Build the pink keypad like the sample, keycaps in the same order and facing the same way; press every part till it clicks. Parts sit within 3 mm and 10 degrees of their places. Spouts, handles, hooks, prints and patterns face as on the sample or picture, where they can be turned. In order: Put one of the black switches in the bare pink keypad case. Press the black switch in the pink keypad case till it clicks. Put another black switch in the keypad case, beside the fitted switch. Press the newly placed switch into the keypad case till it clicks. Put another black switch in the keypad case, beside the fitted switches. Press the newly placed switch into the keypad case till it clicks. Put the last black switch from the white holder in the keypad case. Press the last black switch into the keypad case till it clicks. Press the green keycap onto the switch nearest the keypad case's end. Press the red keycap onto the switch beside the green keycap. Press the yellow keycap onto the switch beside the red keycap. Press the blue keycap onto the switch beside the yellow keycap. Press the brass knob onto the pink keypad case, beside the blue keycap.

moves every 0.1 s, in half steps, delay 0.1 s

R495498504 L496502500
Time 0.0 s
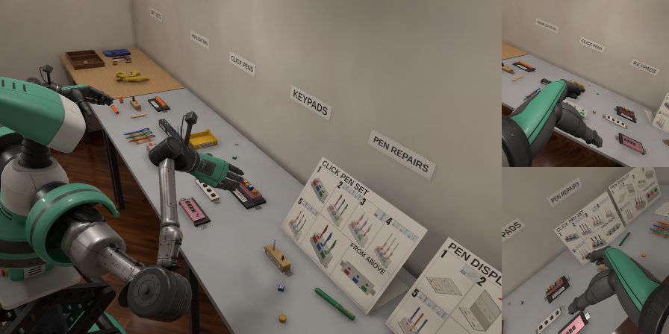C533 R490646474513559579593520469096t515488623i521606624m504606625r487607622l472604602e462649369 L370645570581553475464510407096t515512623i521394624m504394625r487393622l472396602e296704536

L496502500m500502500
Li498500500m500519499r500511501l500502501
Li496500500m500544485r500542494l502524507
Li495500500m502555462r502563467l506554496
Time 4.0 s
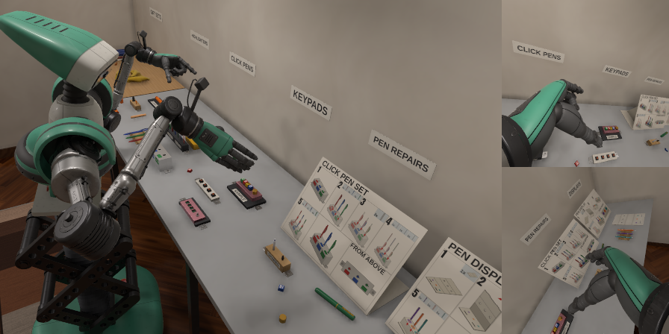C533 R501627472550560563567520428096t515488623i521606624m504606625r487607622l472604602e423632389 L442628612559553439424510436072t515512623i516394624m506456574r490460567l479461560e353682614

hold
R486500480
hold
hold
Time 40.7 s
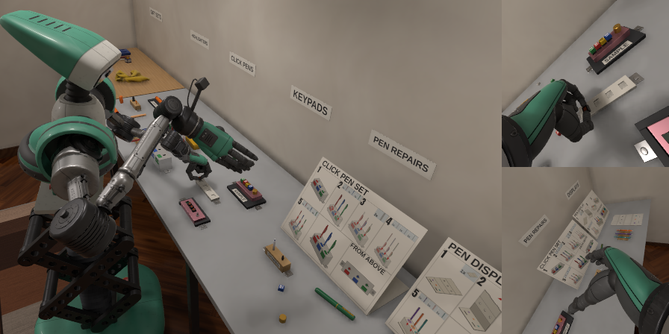C533 R501627471550560563566520428096t515488623i521606624m504606625r487607622l472604602e421631390 L462718562500600500414500450002t518467606i519442608m506457567r490460560l479460554e376689606

L474496397500498500500m500500497l500499498e549522436
L475506403m500499498r499499498
L476514414
L481520438
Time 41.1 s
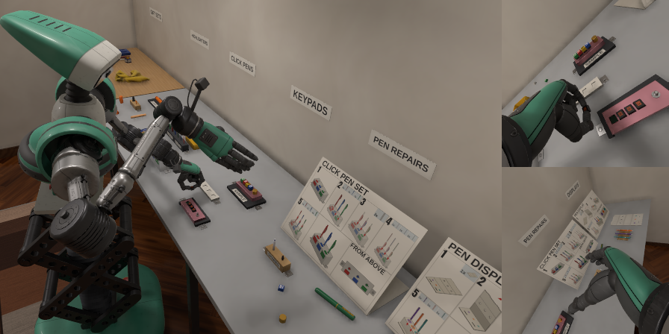C533 R501627471550560563566520428096t515488623i521606624m504606625r487607622l472604602e421631390 L457717541500600500414500449003t518467606i519442608m506456564r490459557l479459552e384695594

L487524460m500499499r500498499l500499499
L493518481
hold
hold
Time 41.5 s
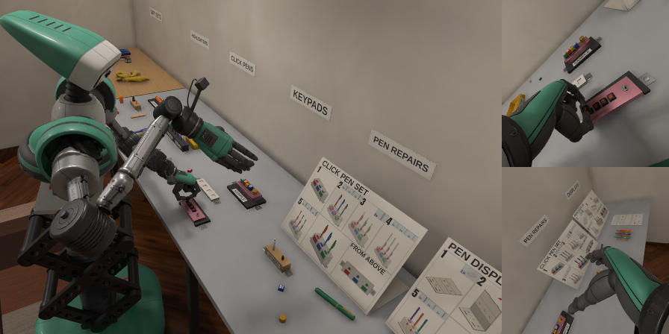C533 R501627471550559563566520428096t515488623i521606624m504606625r487607622l472604602e421631390 L454721532500600500414500449003t518467606i519442608m506455563r490457556l478458551e385697587

hold
L498506501501498502500
L498512501500498504500
L498514501
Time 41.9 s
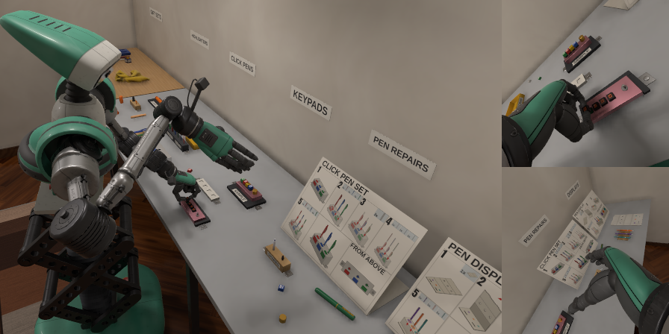C533 R501627471550560563566520428096t515488623i521606624m504606625r487607622l472604602e421631390 L454721532499600500414499448003t518467606i519442608m506455563r490457556l478458551e385697587

L498514501
L498512501
L497512499
hold
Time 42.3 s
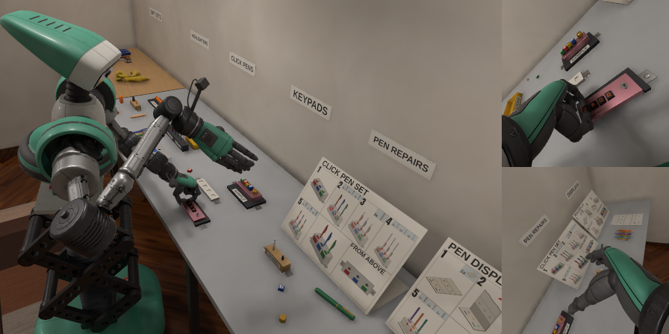C533 R501627471550560563566520428096t515488623i521606624m504606625r487607622l472604602e421631390 L454724532497600500414498448003t518467606i519442608m506455563r490457556l478458551e385697587

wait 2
Lt500498499i500504498
Lt500500499i500501500
Lt500501500i500499500
Lt500502500i500498500
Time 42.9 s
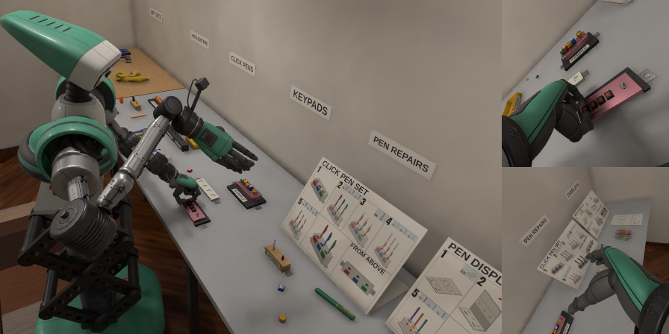C533 R501627471550560563566520428096t515488623i521606624m504606625r487607622l472604602e421631390 L455724532498600500414498448003t518467606i518442608m506455563r490457556l478458551e384697587

Lt500503500i500497500
Lt500503500i500497500
Lt500503500i500495500
Lt500501500
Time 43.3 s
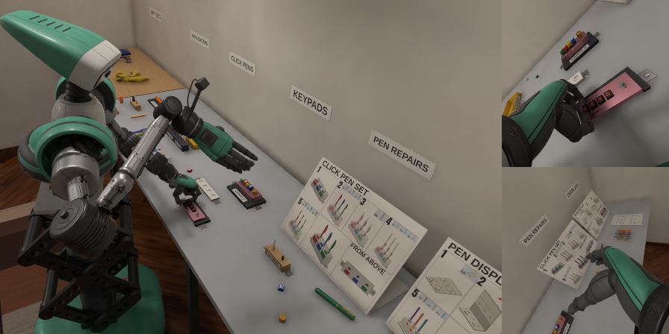C533 R501627471550560563566520428096t515488623i521606624m504606625r487607622l472604602e421631390 L454724532498600500414498448008t518470606i519440608m506455563r490457556l478458551e384698587

Li499496501
hold
hold
L498500501
L498496501501498497500
